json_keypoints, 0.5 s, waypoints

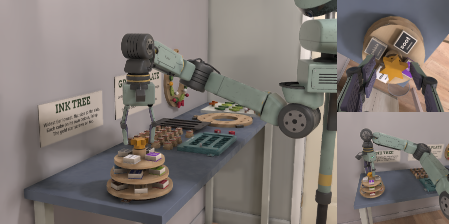R 686 217 160, 1 0 -100, -96 -28 -1, 59. Camera 445 1316 450, 14 -97 -19, -99 -14 0
{"arm": {"points": [684.8, 217.5, 279.9, 723.5, 228.2, 160.2, 648.0, 206.4, 159.7]}}

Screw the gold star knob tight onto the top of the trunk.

{"arm": {"points": [684.8, 217.7, 279.4, 693.9, 257.0, 159.8, 677.4, 180.1, 159.1]}}
